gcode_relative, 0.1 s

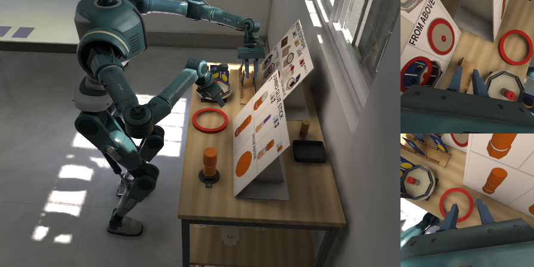R 455 -181 160, 38 28 -88, 61 -79 1, 43. L 602 54 126, 7 -47 -88, -99 -16 0, 24. Base. Camera 429 -1404 1087, -2 74 -67, 100 4 2

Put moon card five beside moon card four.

T2 G91 G1 X7.9 Y-4.2 Z-8.6 A-0.4 B0.4 C-2.6 S23.8
